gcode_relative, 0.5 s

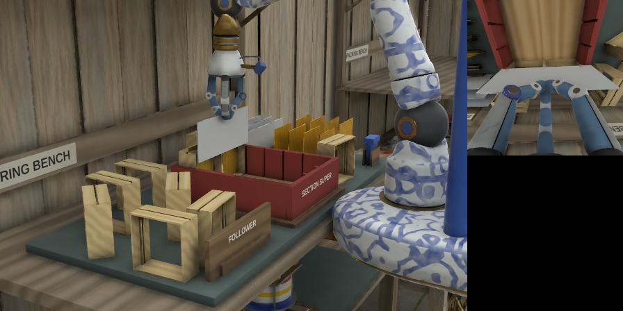R 481 113 1068, 2 1 -100, 53 85 2, 0, tips 0 -6 146, 6 3 145, -8 6 146. Base. Camera -281 1339 1373, 50 -82 -27, -86 -51 -1

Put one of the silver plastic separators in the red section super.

G91 G1 X5.6 Y-0.9 Z-9.2 A-0.2 B-0.3 C-0.9 S23.2
